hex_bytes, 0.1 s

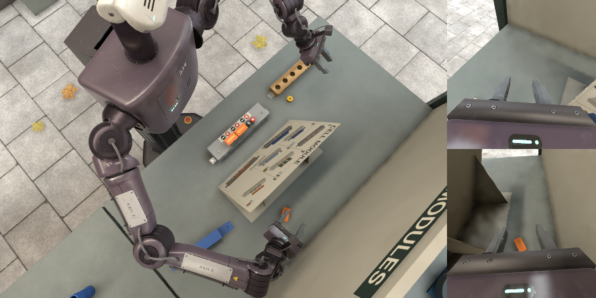R 238 998 8, 54 58 62, 76 -1 -65, 57. L 382 944 566, 71 64 -28, -37 0 -93, 44. Base. Camera 1976, 0 97 25, 100 0 0

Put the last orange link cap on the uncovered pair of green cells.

72C7D88B77F57DC80D7BD8008008008008008009A9800800800
